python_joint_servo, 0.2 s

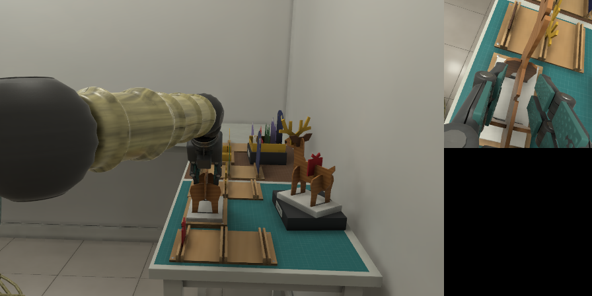R joints 98 16 83 104 105 46 -15, 614 285 109, -9 61 -79, 99 14 1, 38. Torso joints 534. Camera 803 -642 428, -16 95 -25, 99 17 3
arm.servo_j([1.712, 0.281, 1.445, 1.821, 1.839, 0.802, -0.264])
arm.gripper.move(0.038)
torso.move(0.534)

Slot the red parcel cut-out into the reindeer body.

arm.servo_j([1.735, 0.287, 1.468, 1.822, 1.868, 0.827, -0.265])
